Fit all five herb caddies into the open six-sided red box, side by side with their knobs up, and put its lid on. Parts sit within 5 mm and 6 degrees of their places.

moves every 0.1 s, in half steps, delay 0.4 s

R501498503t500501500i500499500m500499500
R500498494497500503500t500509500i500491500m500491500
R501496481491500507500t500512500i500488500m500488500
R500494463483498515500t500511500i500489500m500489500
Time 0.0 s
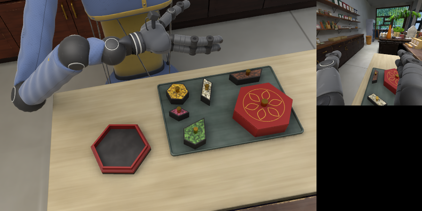C555 R515649421591507542541507409152t500408677i515590678m485590678e362715417

R500494448476498521500t500509499i500490499m500490499
R499494435472496525500t500507499i500489499m500489499e512396434
R499494428469496528500t500506500i500489500m500489500e521386433
R499494428466494529500t500506500i500488500m500488500
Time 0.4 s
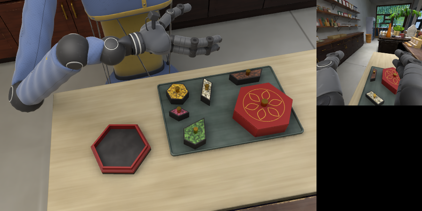C555 R515649418590512542541504409139t500418677i515580679m485580679e362712415

R498496426466492531500t500507500i500488500m500488500
R500502422465492533500t500508500i500488500m500488500
R502518427465490533500t500508500i500488500m500488500e523362455
R501536440467490534500t500509500i500488500m500488500e512366466
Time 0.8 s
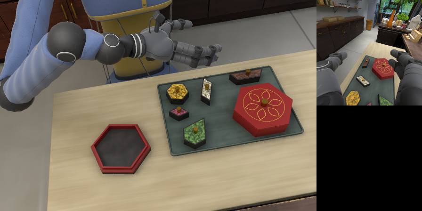C555 R514649404585535540544494411118t500427677i515567678m485567678e364692402

R502552449467488534500t500509500i500488500m500488500e504360474
R503568456465486538500t500509500i500488500m500488500e512358481
R504582465464484539500t500509500i500488500m500488500e531362482
R505590476464482541500t500509500i500488500m500488500e548376489
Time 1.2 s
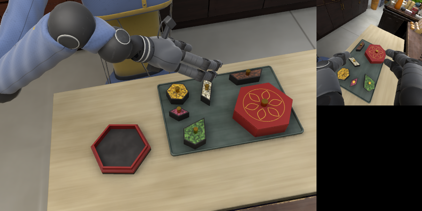C555 R513652387571561534554484417095t500436677i515553678m485553678e369664390

R506594485465480542500t500511500i500488500m500488500e562374495
R508596492467480543500t500512500i500488500m500488500e577372502
R507594494470480542500t500512500i500488500m500488500e596372509
R506588500475480539500t500512500i500494500m500494500e604390515
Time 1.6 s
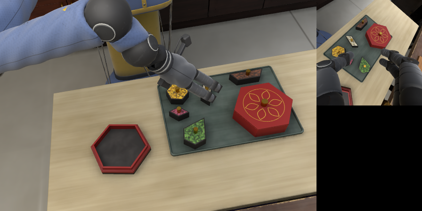C555 R513669378549584524568481429070t500447677i515539678m485539678e373635386

R506576502479482535500t500512500i500495500m500495500e609410519
R505560504484486528500t500512500i500496500m500496500e596432520
R505544504487490521500t500512500e572450519
R502528505t500504499i500495499m500495499e542468513
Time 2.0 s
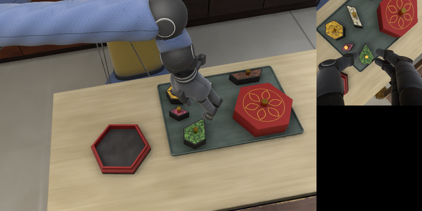C555 R513689374519598510582490444043t500460677i515525678m485525678e388609386

R503516503497498503500t500501500i500499500m500499500e517484507
R501506503t500503499i500498499m500498499e507486505
R501502503t500511497i500494498m500494498e507488505
Rt500503500i500501500m500501500e506494502
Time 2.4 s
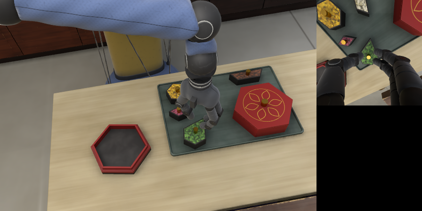C555 R513702374500600501588500452024t500474677i515521678m485521678e407593390

Rt500503499i500498499m500498499
Rt500497502i500504501m500504501
hold
hold
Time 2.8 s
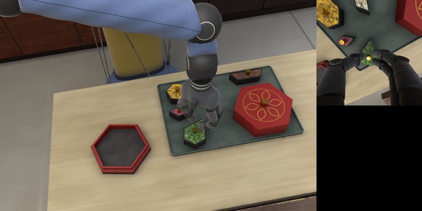C555 R512703374500600500588500453014t500480675i515517677m485517677e410589392

hold
R502496505
hold
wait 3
R498498499e503492503
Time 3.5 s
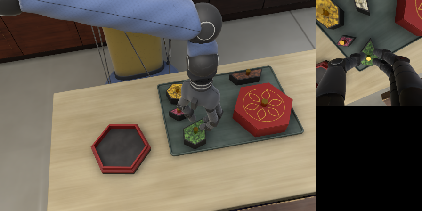C555 R513703374500600500588500453020t500478677i515520678m485520678e410588392

R497498497e504484506
R495498496e504482506
R493498495e502486505
R493498495
R496500494
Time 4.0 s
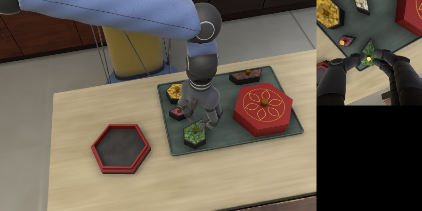C555 R512703374500600500588500452020t500478677i515520678m485520678e410587392

R497504497
R500508500
R501510503
R503508503
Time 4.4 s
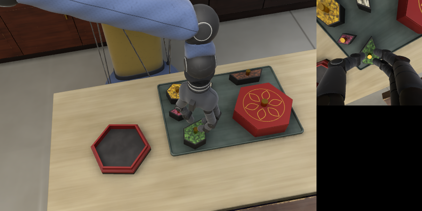C555 R511703373500600500588500453020t500478677i515520678m485520678e410584393

R503510503
R501510503
R501510503
R501508503
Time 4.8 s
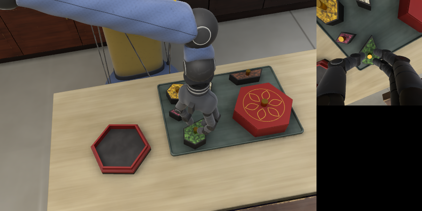C555 R511705372500600500588500452020t500478677i515520678m485520678e409585393

R501508503
R501508503
R501508503
R501506503
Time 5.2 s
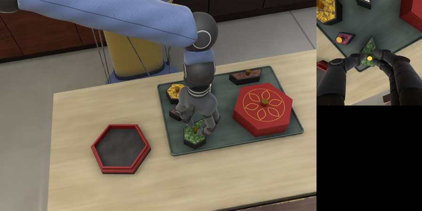C555 R511708372500600500588500452020t500478677i515520678m485520678e410587392

R501504503
R501498503
hold
Rt500499500
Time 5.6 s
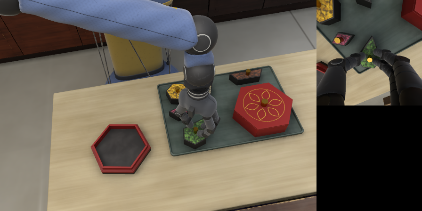C555 R511710372500600500588500452019t500478677i515520678m485520678e410588392

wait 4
R501496503
hold
hold
hold
Rt500505500i500496500m500496500
R500498500
hold
Rt500505500i500496500m500496500
Rt500504500i500496500m500496500
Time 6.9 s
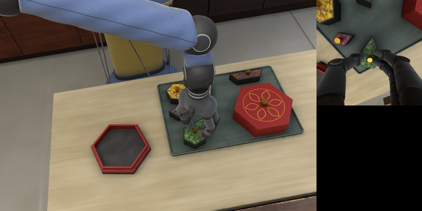C555 R511710372500600500588500452020t500478676i515520678m485520678e410588392

Rt500505500m500496500
Rt500499500i500496500m500501500
Ri500496501
Ri500496500
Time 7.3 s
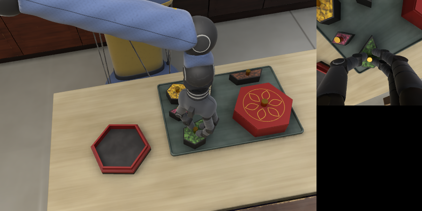C555 R510710372500600500588500452010t500484677i515516678m485516678e410588392

Ri500495500
Rt500503499i500499499m500498499
Rt500506498i500498499m500495499
Rt500509497i500497498m500493498
hold
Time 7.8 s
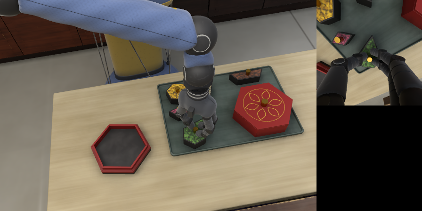C555 R510710372500600500588500452008t500483677i515511678m485517678e410588392

R501490503i500497499m500493498
R501480503500496500500m500492497
R497472501500488500500
R490470498500476500500i500499500
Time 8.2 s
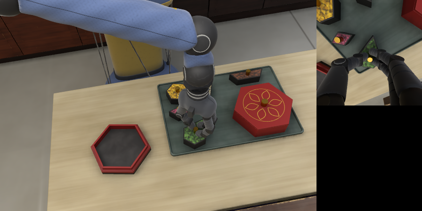C555 R510710372500600500588500453004t500486676i515508677m485516678e410588392

R481472494500462500500
R470478490500450500500e479470509
R462482487500446500500
R459484485500446500500
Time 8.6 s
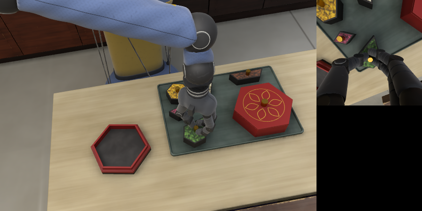C555 R510707372500600500590500456001t500487676i515505676m485516678e409586392

R458488487500444500500
R458490487500444500500e471476508
R460492486500444500500e473476508
R460492486498446499500e475478509
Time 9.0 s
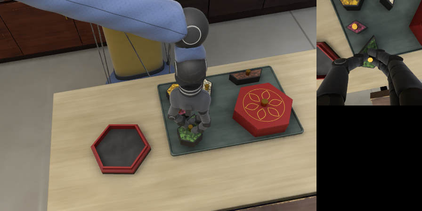C555 R504703370500600500599500487001t500487676i515505676m485516678e404580394

R458496487500446500500
R457494484500446500500
R459494485500444500500
R458496487500444500500e477482508
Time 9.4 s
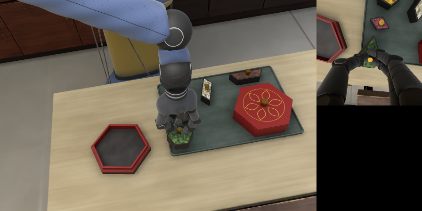C555 R495701366500600500596500528001t500487676i515505676m485516678e398574396

R458496487500444500500e478478511
R459496485498446499500e479482509
R460498486500446500500e473498502
R459496485500444500500e463514496
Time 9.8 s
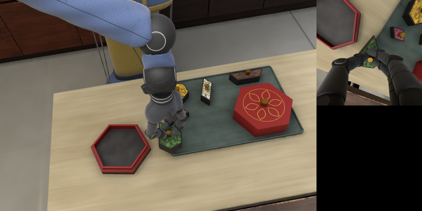C555 R486701363500600501577499563001t500487676i515505676m485516678e391570398

R458498487500444500500e464510498
R456496486500446500500e463514496
R459494485500446500500e463516496
R460496486500444500500e467514497
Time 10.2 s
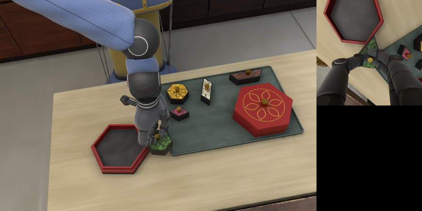C555 R477700359500600501546499589001t500487676i515505676m485516678e386566400

R459498485500444500500e465518496
R459496485500444500500e466514499
R460498488499448502500e468516498
R463496489499452502500m500491497e469522496
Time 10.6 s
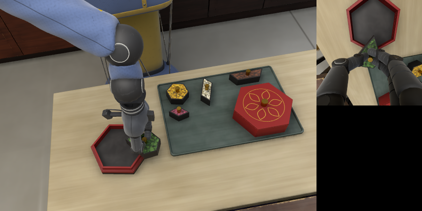C555 R467700356500600501507499600001t500487676i515505676m485516678e377568399

R471496490500460500500
R477498493500468500500
R486500497500480500500
R494508500
